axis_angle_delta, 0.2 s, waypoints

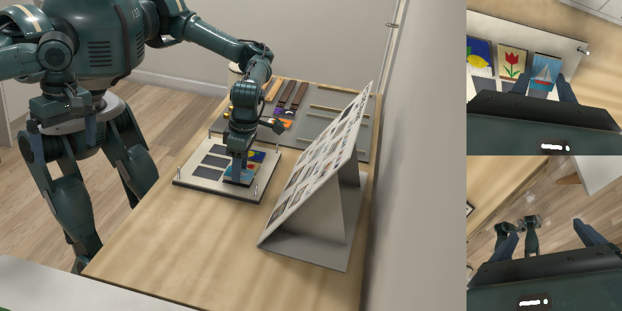R 327 -302 975, 0 -1 -100, 0 -100 1, 110. L 504 62 842, 0 0 -100, 39 -92 0, 49. Base. Camera 1136 -782 1504, -53 68 -51, 76 64 7

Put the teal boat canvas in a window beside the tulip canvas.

right position: 0.0 0.0 0.0
left position: -0.1 -0.1 -0.8; gripper: 3.9
base: 0.0 0.0 0.0
